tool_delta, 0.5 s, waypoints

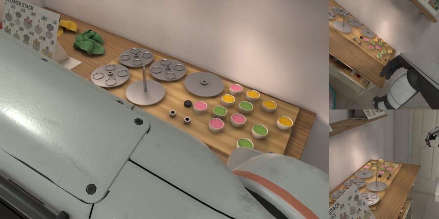R 106 391 149, -1 100 -1, 55 2 83, 66, tips 22 15 177, 34 101 178, 9 105 178, -14 57 94, -30 56 85. Base. Camera 1514, 1 70 71, 100 -1 0

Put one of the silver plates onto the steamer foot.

R574604527498500500465t500523500i500488500m500484500r500500500l501500500 B500500500
